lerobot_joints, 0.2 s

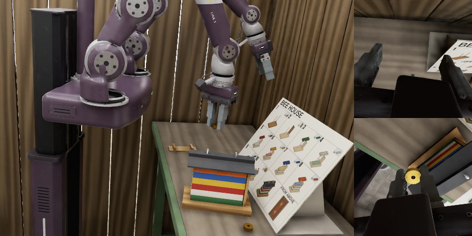R joints -17 26 0 127 7 27 -48, 374 -80 216, 0 6 -100, 86 -51 -3, 25. L joints 6 22 4 100 0 28 1, 551 239 328, 42 4 -91, 11 -99 0, 94. Torso joints 818. Base. Camera 321 -1108 555, -6 95 -31, 99 9 9
{"right_j1.pos": -17.0, "right_j2.pos": 25.8, "right_j3.pos": -0.4, "right_j4.pos": 126.5, "right_j5.pos": 6.8, "right_j6.pos": 27.2, "right_j7.pos": -48.1, "right_grip.pos": 26, "left_j1.pos": 5.7, "left_j2.pos": 21.7, "left_j3.pos": 4.5, "left_j4.pos": 100.4, "left_j5.pos": -0.2, "left_j6.pos": 28.4, "left_j7.pos": 0.8, "left_grip.pos": 100, "t1.pos": 818.0, "forward.pos": 0.0, "left.pos": 0.0, "turn_left.pos": 0.0}

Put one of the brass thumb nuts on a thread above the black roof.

{"right_j1.pos": -11.3, "right_j2.pos": 23.5, "right_j3.pos": 0.1, "right_j4.pos": 128.5, "right_j5.pos": 2.5, "right_j6.pos": 27.9, "right_j7.pos": -57.9, "right_grip.pos": 16, "left_j1.pos": 5.7, "left_j2.pos": 21.8, "left_j3.pos": 4.5, "left_j4.pos": 100.4, "left_j5.pos": -0.3, "left_j6.pos": 28.4, "left_j7.pos": 1.0, "left_grip.pos": 100, "t1.pos": 818.0, "forward.pos": -0.1, "left.pos": 0.0, "turn_left.pos": 0.0}
